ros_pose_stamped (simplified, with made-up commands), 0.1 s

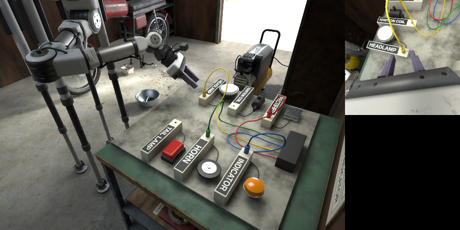R 743 85 121, 63 31 -71, 43 -90 -1, 40. Base. Camera 1157 -576 558, -50 61 -61, 80 60 -6
pose: {position: {x: 0.7431, y: 0.0846, z: 0.1213}, orientation: {x: -0.902, y: -0.201, z: -0.371, w: 0.089}}
gripper: {position: 0.0403}
base: {forward: 0.0000, left: 0.0000, turn_left: 0.000}

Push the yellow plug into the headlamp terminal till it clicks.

pose: {position: {x: 0.7187, y: 0.0730, z: 0.1603}, orientation: {x: -0.902, y: -0.203, z: -0.372, w: 0.085}}
base: {forward: 0.0000, left: -0.0001, turn_left: 0.000}
